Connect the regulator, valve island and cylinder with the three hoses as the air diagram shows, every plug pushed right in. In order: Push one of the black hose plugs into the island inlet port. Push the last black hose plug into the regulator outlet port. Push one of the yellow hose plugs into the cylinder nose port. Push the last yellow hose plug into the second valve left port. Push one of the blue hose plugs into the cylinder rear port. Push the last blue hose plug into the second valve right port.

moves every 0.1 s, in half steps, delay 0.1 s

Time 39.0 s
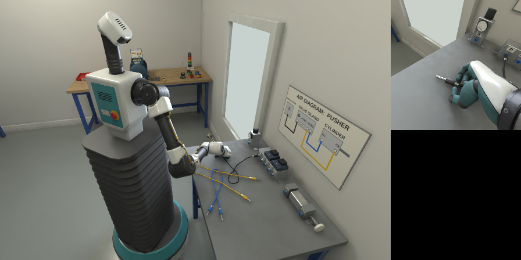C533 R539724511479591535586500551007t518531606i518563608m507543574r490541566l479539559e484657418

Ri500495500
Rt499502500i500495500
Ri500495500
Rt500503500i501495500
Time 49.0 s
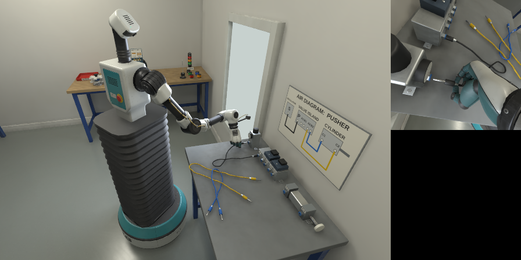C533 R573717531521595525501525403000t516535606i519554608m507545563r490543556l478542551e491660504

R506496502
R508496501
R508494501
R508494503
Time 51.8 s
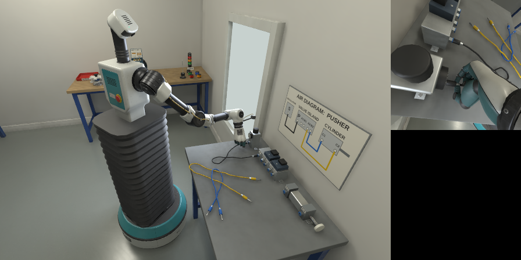C533 R580717532519595524499525403000t512538605i519555608m507545563r490543556l478542551e498652513

hold
R533480512
R533482512
R529486508
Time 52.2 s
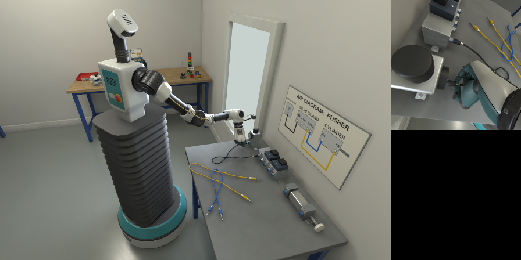C533 R581717533520595525499525403000t512538606i519555609m507545563r490543556l478542551e499651514

R523488509
R518488507
R520490507
hold
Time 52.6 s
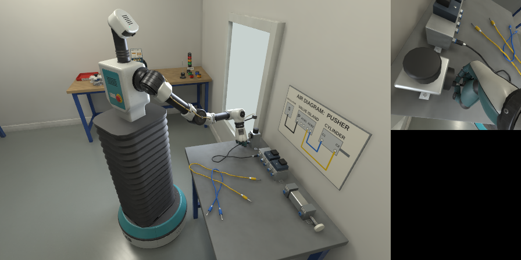C533 R582717533520595524499525403000t512538605i519555608m507545563r490543556l478542551e500650515

hold
R512492503
R504492502
R500494500t507513493i503487491m500500502r500499502l501499501
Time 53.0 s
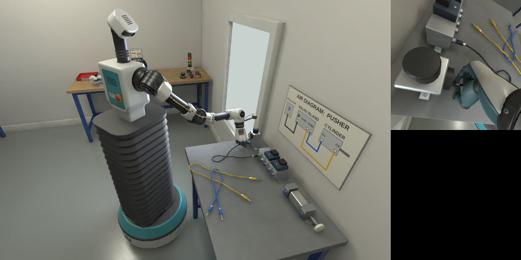C533 R582717533520595525499525403000t513537605i519555608m507545563r490543556l478542551e500650515

R498494498t505502499i500500497m500499507r500499504l501499502
R496494500t504493501i499509499r500497507l501498507
R494490502t504492501i498511500m499499505r500498507
R484470499t504492502i499511501r500499505
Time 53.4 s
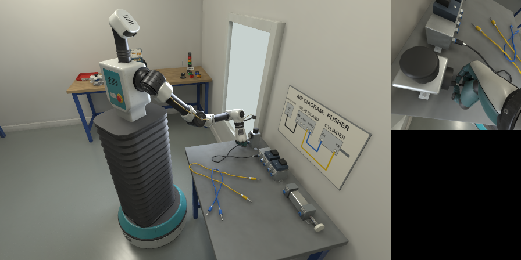C533 R582717533520595525500525403000t515535606i519557607m507544569r490541560l479540554e499652513

R472452494t502495501i499504501m500500502r500500502l500500502
R463448490t500499500m500500504r500500502
R463458490t499501499i500498500l500499501
R476476494
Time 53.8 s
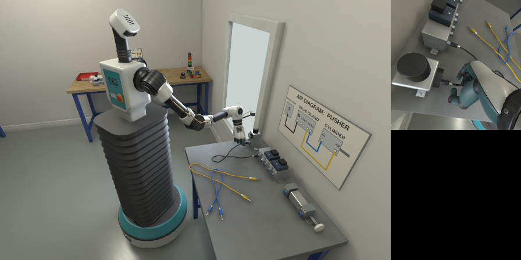C533 R578710532521595525500526403013t518527607i517566608m506543572r490540565l479540559e496656507

hold
R498496500
hold
hold
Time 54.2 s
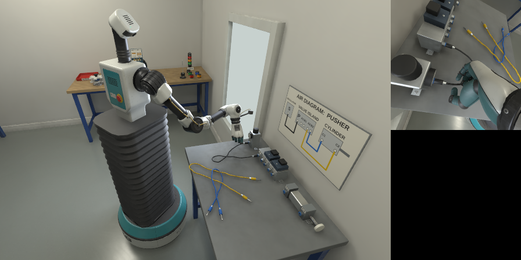C533 R575708531520595525500526403011t517529606i517565608m506543574r490540566l479539559e494657504

hold
hold
B498497502
B494491506
B488485510
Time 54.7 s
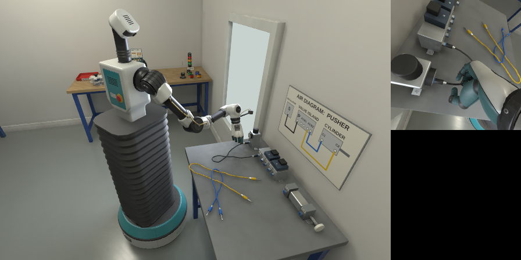C533 R575707532520595525501525403011t517529606i517565608m506543574r490540566l479539559e494657504

B484479513
B480474516
B477470519
B475467521
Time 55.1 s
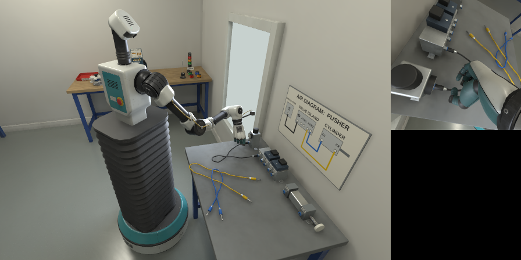C533 R578708527519595526505526403011t517529606i517565608m506543574r490540566l479539559e498657497

B474465522
B474464523
B474465522
B475466521
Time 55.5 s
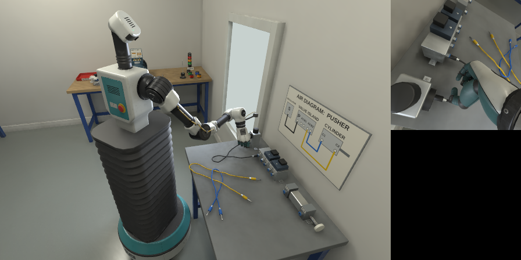C533 R582708520517595527511526404011t517529606i517565608m506543574r490540566l479539559e504657486

B477469520
B480473518
B484478514
B488483510
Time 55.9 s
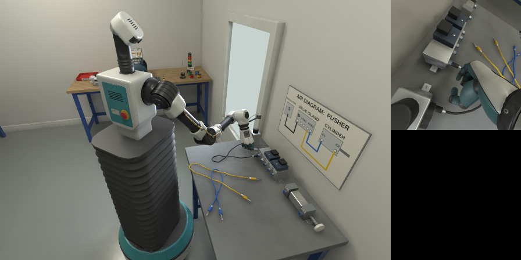C533 R586708515516595528516526405011t517529606i517565608m506543574r490540566l479539559e510657476

B492489507
hold
hold
hold
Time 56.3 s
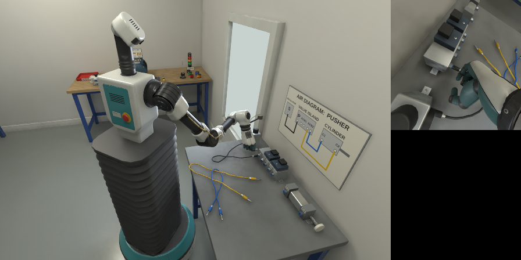C533 R587707513515595529518526405011t517529606i517565608m506543574r490540566l479539559e513658472

R498496500498492500500 B500500500
R501496494494482501500
R499496490492470501500
R497496492492466501500
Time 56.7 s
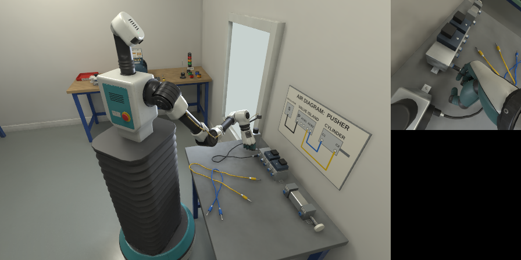C533 R587707513513595527525523406011t517529606i517565608m506543574r490540566l479539559e513658472

R495494493492462501500
R495494493492462501500
R495494493492460501500
R497496494494460501500
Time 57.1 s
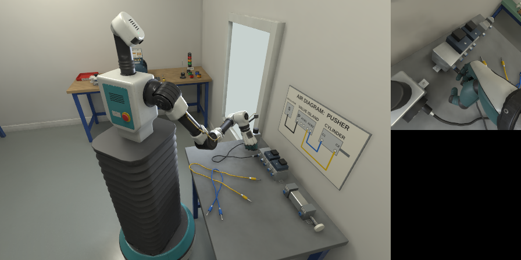C533 R586707511505597524549518415011t517529606i517565608m506543574r490540566l479539559e512659468

R497496492494460501500
R497496492494462501500
R497494492496460502500
R497494492496460502500
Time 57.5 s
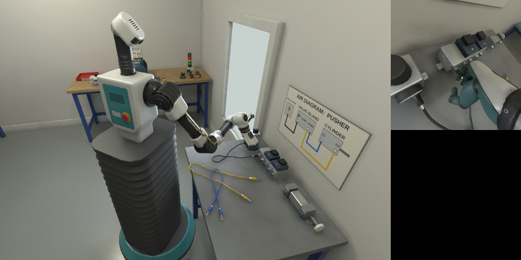C533 R586707510498598520570516430011t517529606i517565608m506543574r490540566l479539559e511661462

R497494492498460502500
R497496494498460504500
R497496492498460504500
R497496492498460502500
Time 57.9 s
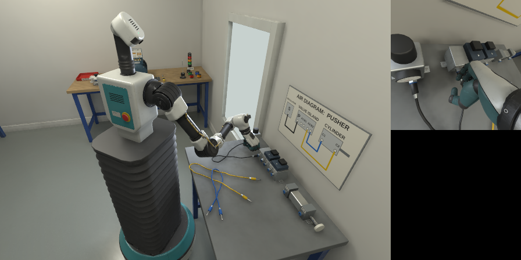C533 R585707508490598516586516452011t517529606i517565608m506543574r490540566l479539559e512661454

R499496492500460502500
R499496492500460504500
R499496492500460504500
R497496490500460504500
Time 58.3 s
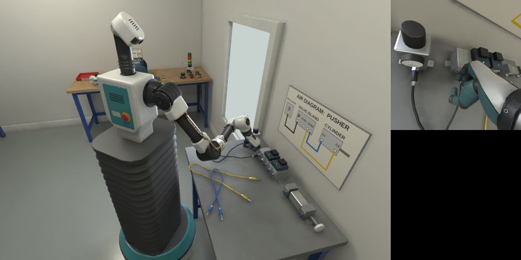C533 R585707506484598512596518477011t517529606i517565608m506543574r490540566l479539559e514659446

R499496490502460502500
R499496490502460502500
R499496490502462502500
R497496490502462504500
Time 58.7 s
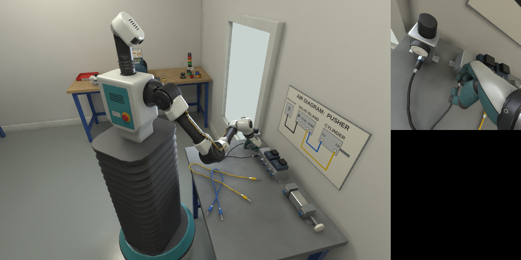C533 R585707504480598507598520505011t517529606i517565608m506543574r490540566l479539559e517655438

R499496488502460502500
R499498488502460502500
R499498488504460502500
R497496488504460502500
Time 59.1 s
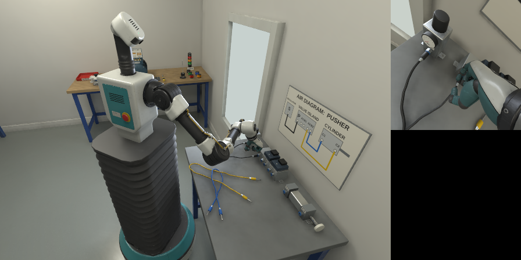C533 R585707502477597502593521531011t517529606i517565608m506543574r490540566l479539559e521650430

R498496486504460502500
R498496486504460502500
R498496486504460502500
R498496484504460500500
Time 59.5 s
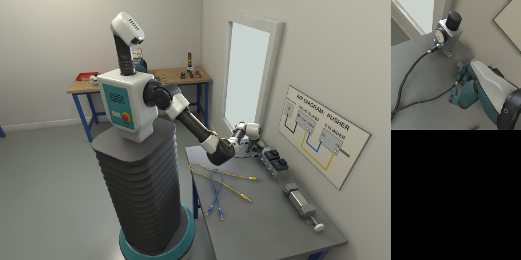C533 R585707499475597498580522556011t517529606i517565608m506543574r490540566l479539559e526642424

R498496484506460501500
R496498483506460503500
R496496483504460502500
R496496483504460500500
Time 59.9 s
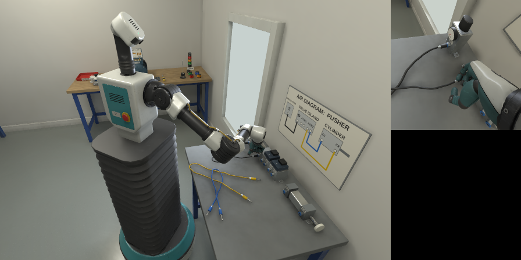C533 R584707495475597494561520577011t517529606i517565608m506543574r490540566l479539559e530635420

R496496483504460500500
R496498481504460500500
R494496481504460500500
R494496481504462500500
